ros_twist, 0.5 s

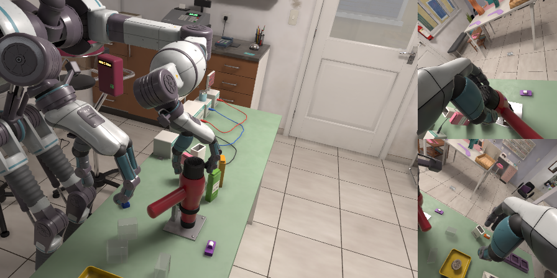R 633 -492 340, 0 0 -100, 100 0 0, 57, tips 21 19 153, 30 97 155, 5 96 155. L 712 -188 221, -1 -2 -100, -80 -59 2, 69, tips 21 -13 153, 30 -102 155, 6 -102 155. Camera 938 -929 740, -22 85 -48, 94 31 11

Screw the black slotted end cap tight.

right_twist: {linear: {x: 0.000, y: 0.000, z: 0.000}, angular: {x: 0.00, y: 0.00, z: 0.00}}
right_gripper: {position: 0.057}
right_thumb: {thumb_x: 0.000, thumb_y: 0.000, thumb_z: 0.000}
right_index: {index_x: 0.000, index_y: 0.000, index_z: 0.000}
right_middle: {middle_x: 0.000, middle_y: 0.000, middle_z: 0.000}
left_twist: {linear: {x: 0.004, y: 0.006, z: 0.002}, angular: {x: 0.01, y: 0.01, z: 1.86}}
left_gripper: {position: 0.069}
left_thumb: {thumb_x: 0.000, thumb_y: 0.000, thumb_z: 0.000}
left_index: {index_x: 0.000, index_y: 0.000, index_z: 0.000}
left_middle: {middle_x: 0.000, middle_y: 0.000, middle_z: 0.000}
